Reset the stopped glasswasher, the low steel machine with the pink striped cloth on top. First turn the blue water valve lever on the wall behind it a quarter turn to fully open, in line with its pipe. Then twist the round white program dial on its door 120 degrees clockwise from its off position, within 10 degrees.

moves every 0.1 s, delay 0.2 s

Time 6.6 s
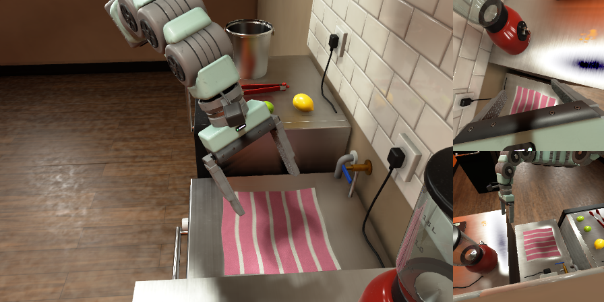C538 R520607359542589482419528449110e458550418

hold
B504501496
B515504487
B529508474
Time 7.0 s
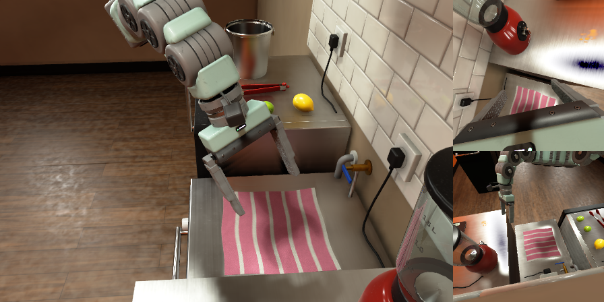C538 R520607359542589482419528449110e458550418

B542512463
B551514455
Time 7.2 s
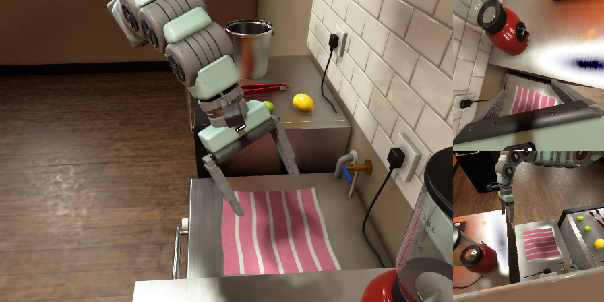C538 R520607358542589481418528451110e459550418

B556514451
B556514451
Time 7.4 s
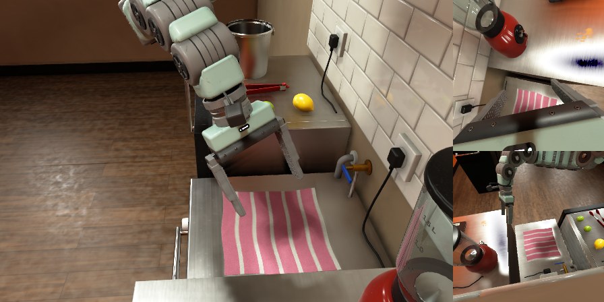C538 R522607357540589477414528457110e467550422

B551513455
B543511462
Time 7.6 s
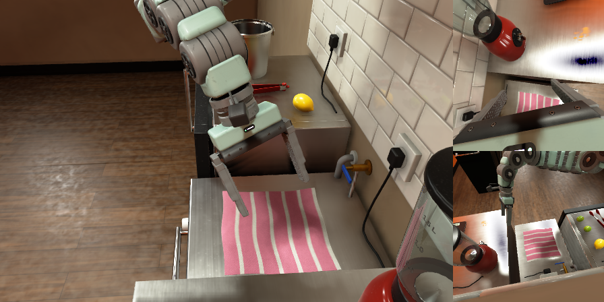C538 R524607356538589474411528464110e473550425

B531508473
B516505485
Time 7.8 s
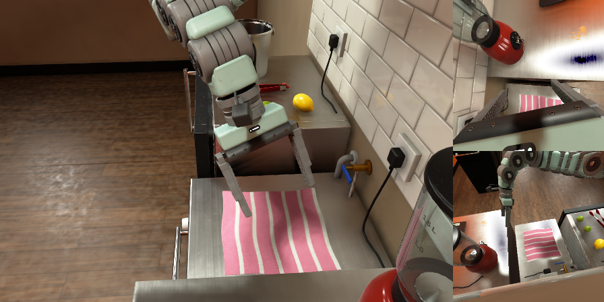C538 R525607355537589472409528470110e479550426

hold
hold
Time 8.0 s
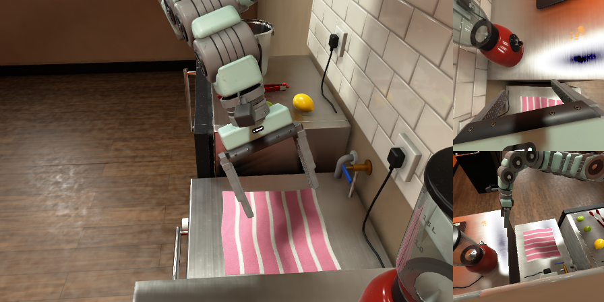C538 R526607354536589471408528472110e481550427

hold
hold
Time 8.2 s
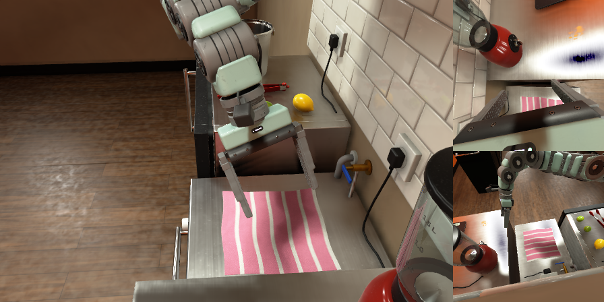C538 R525607354536589471408528472110e481550427

hold
R507511510503499498460
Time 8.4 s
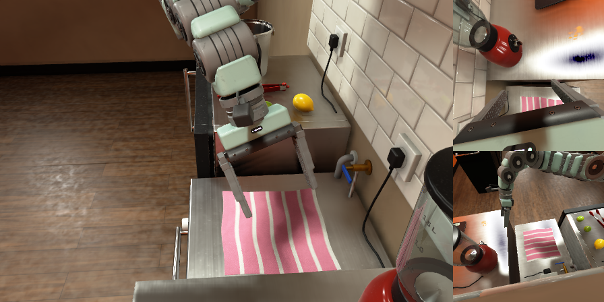C538 R525607354536589471408528472110e481550427

R515522521506498497460
R522529531508496495460
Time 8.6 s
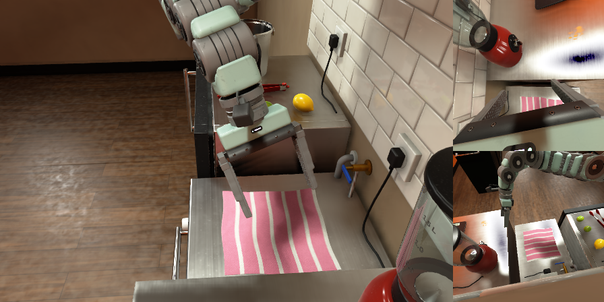C538 R526609355537589473408529472110e481551427

R526531535510496494500
R527534538511496494460
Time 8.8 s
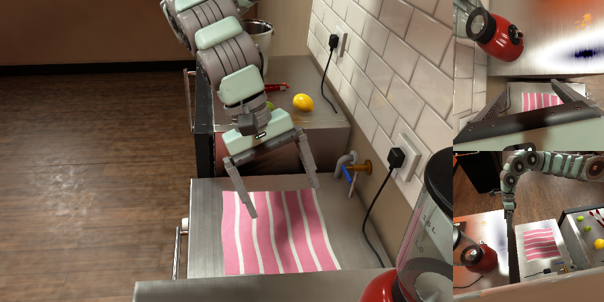C538 R529613360539589477410532472108e481552428

R528533538511495494460
R528531538511495494460e512538506
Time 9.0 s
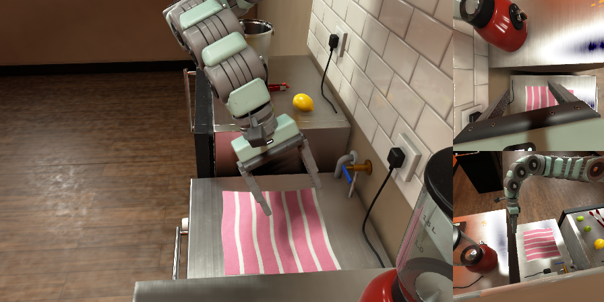C538 R534620367543589485412538472090e482556430

R528530539512495494467
R529527538512495493500
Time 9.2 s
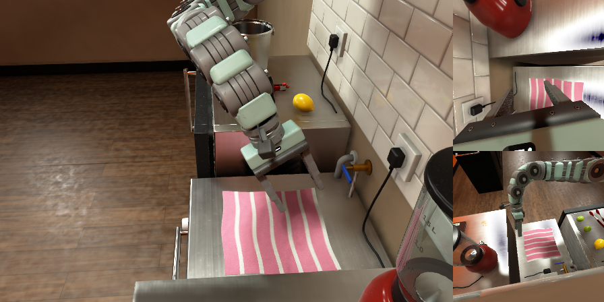C538 R541629378548588496415545472068e485566432

R529529540513495493500
R529528540513495493500
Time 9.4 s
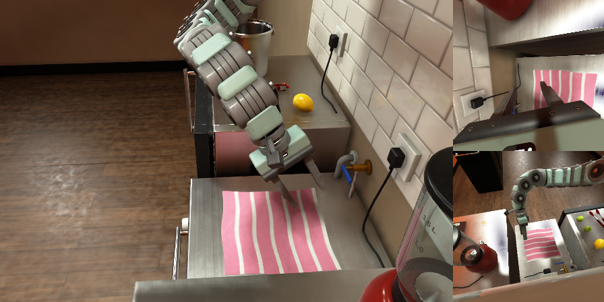C538 R547635386552585505419552473050e488572433

R530527540514495493500
R531525540514494493500
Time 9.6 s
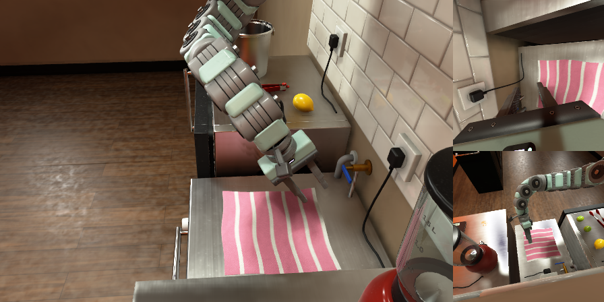C538 R553641394556581515422558476044e491577434

R530525540515494493500
R529523540515493493500
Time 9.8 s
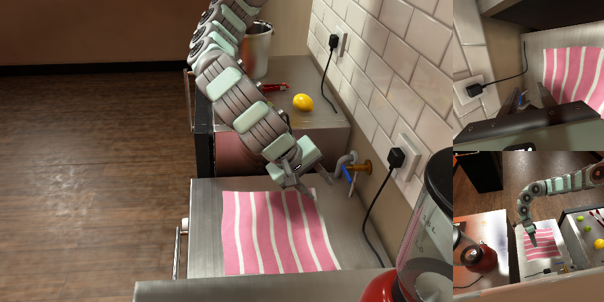C538 R558645401559578523425563478044e493579434

R529521538516493493500
R527519534516493494500
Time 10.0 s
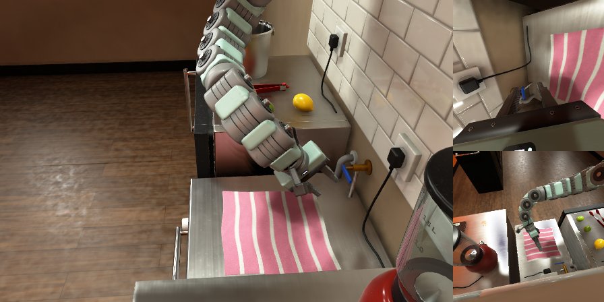C538 R566651411562569536431570483044e500586434

R525517529515493494500e535511482
R520513523512494495500
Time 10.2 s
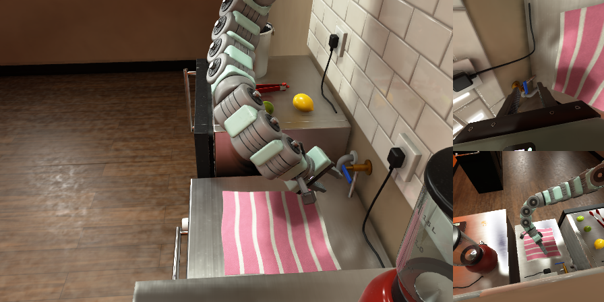C538 R570655417563563545434574488044e503587433

R515508517510495496500
R507505510506497498500
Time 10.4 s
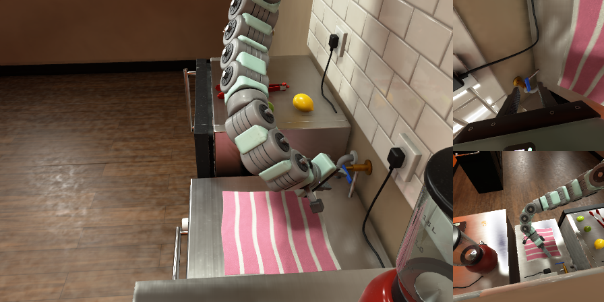C538 R576658424564553556439579494044e514590427

hold
hold
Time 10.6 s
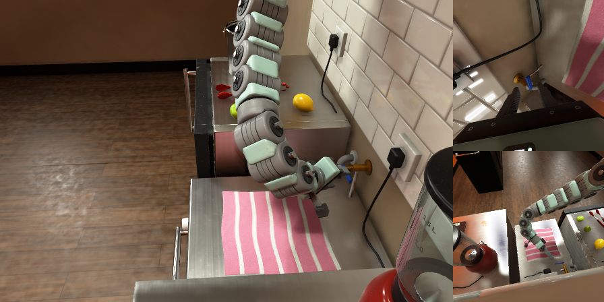C538 R578659426563549560441581496044e518590425

hold
hold
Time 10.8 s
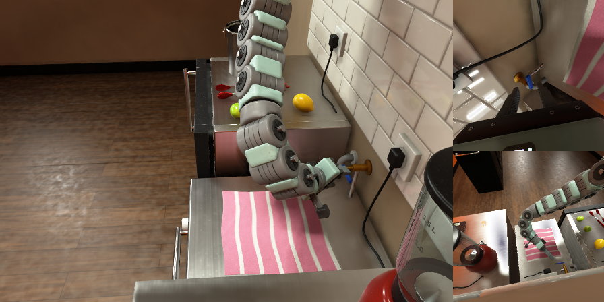C538 R578660427563549560441581497044e519589423

hold
R510508507499500499500
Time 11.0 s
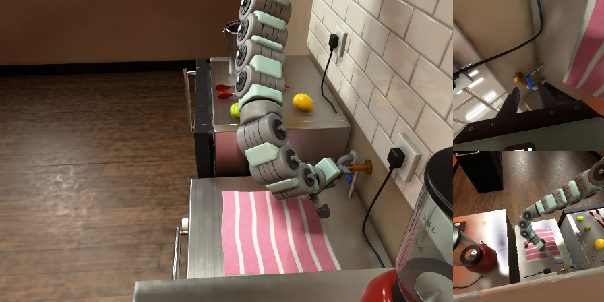C538 R578660427563549560441581496044e519589423

R519516515499501498500
R526520522500501497500
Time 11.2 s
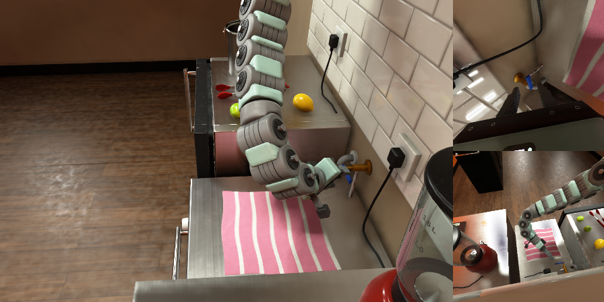C538 R579661427563549560441581496044e520590424

R524520521500501497500
R521516517
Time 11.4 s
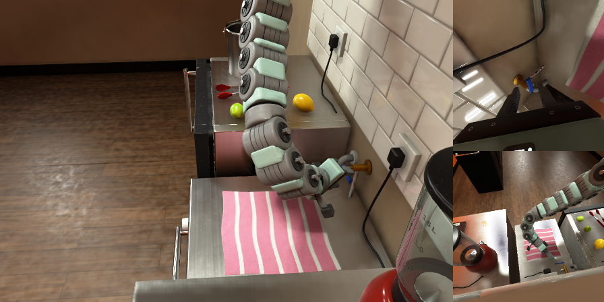C538 R584665432565547560443582496044e523592426

R514511513
R508506505
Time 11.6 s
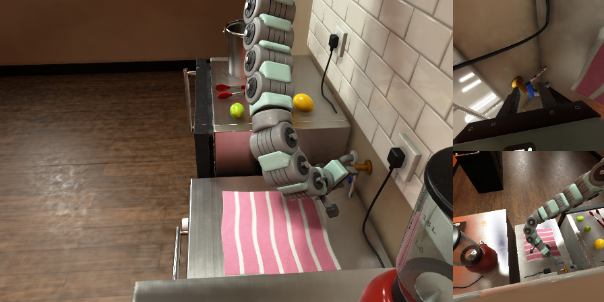C538 R588668436566546560445583497044e525593426

hold
R500501499
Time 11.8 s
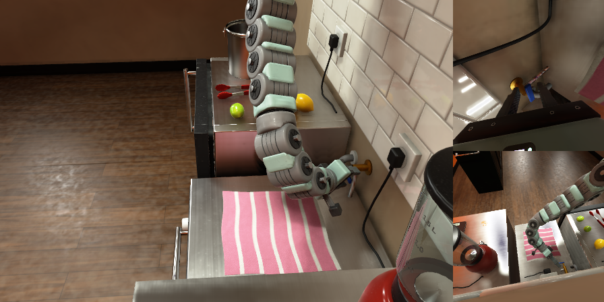C538 R591670438566546560444583497044e528595428

R499501500499500500460
R500500500499500500460
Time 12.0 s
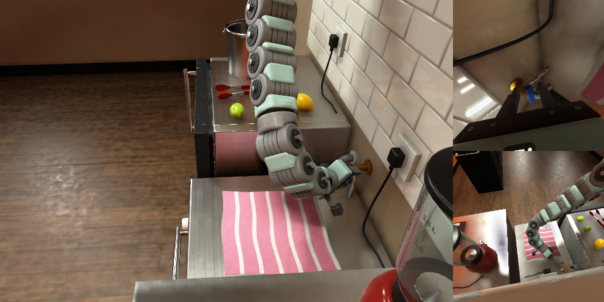C538 R591670438566546559444583497044e528595428

R500500501500500500460
hold
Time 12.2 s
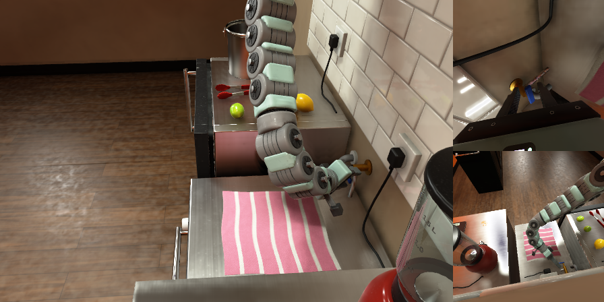C538 R591670438566547559444583496044e527595429

R500500500500500500460
hold
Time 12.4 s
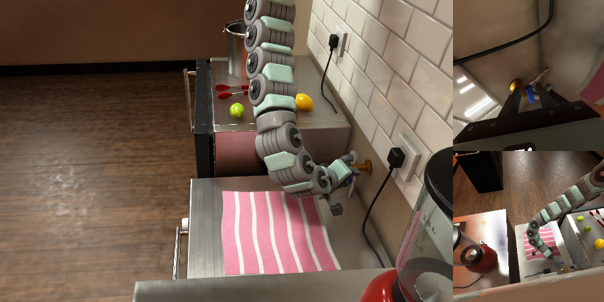C538 R591670438566547559444583496031e528595429

hold
hold
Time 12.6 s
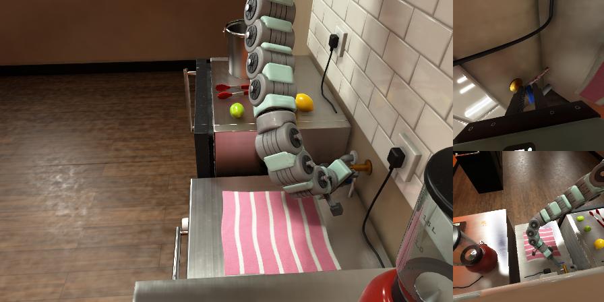C538 R591670438566547559444583496018e527595429

R501499500500500500500
hold
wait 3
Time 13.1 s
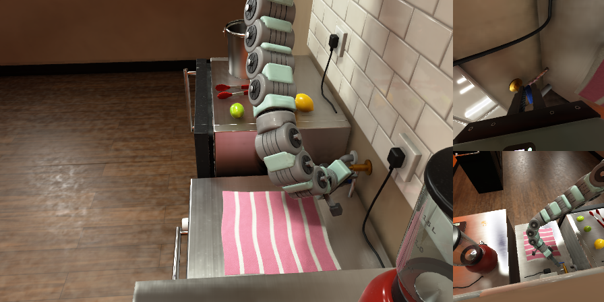C538 R591670438566547559444583496017e527595429

R500499499495500499500
R500497499490500499500
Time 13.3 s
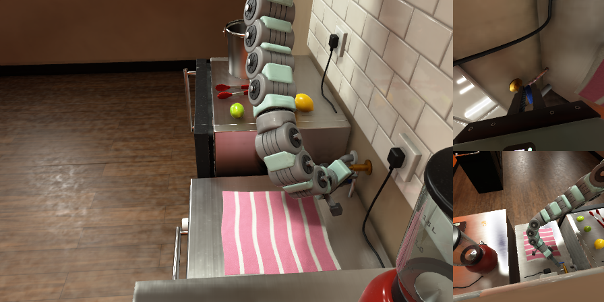C538 R591670438565547559444583496017e527595429

R500495499485500499500
R500493499481500498500e470508540
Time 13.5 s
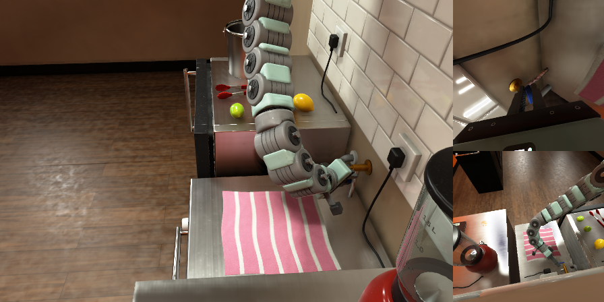C538 R591670438565550557444582492017e524598434

R500492500480500498500e470504538
R500492501480500498500
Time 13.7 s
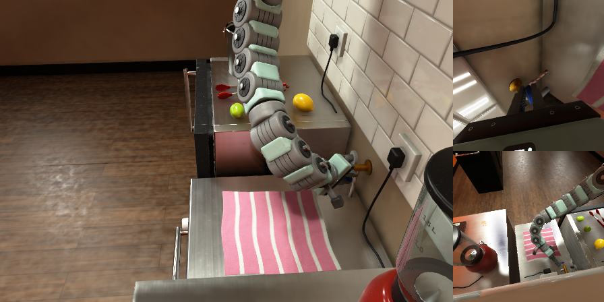C538 R591669438566557550444581482017e518600442

R500492501480500498500
R500492502481500498500
